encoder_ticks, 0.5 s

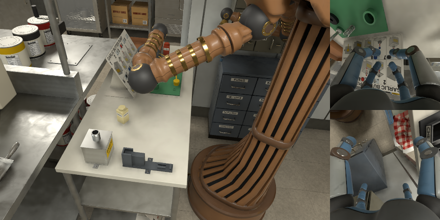R joints -73 -48 77 122 47 -97 58, 459 -488 98, 10 0 -100, 73 -68 7, 195, tips 0 -110 179, 109 0 179, 0 109 179, -109 0 179. L joints 53 67 -101 121 42 -81 39, 663 149 195, 43 -6 -90, -76 52 -40, 42, tips 0 31 178, 31 0 179, 0 -31 179, -31 0 179. Torso joints 448. Base. Camera -80 1126 926, 39 -65 -65, -84 -54 4
1212,1497,2928,3432,2583,950,2712,195,0,-110,179,109,0,179,0,109,179,-109,0,179,2648,2812,903,3427,2525,1128,2493,42,0,31,178,31,0,179,0,-31,179,-31,0,179,448,0,0,2048

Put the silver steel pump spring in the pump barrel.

1215,1497,2926,3432,2582,952,2710,195,0,-110,179,109,0,179,0,109,179,-109,0,179,2385,2822,1013,3154,2765,1052,2449,42,0,31,178,31,0,179,0,-31,179,-31,0,179,449,0,0,2048
